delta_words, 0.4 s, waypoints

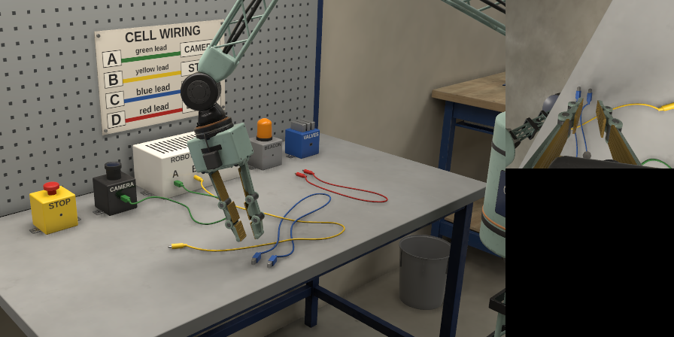R -9 636 1341, 31 94 -14, -86 34 37, 36. Base. Camera 711, 0 34 94, 100 0 0

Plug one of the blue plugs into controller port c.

R right 5 down 12 near 2 ccw 2 B500500500
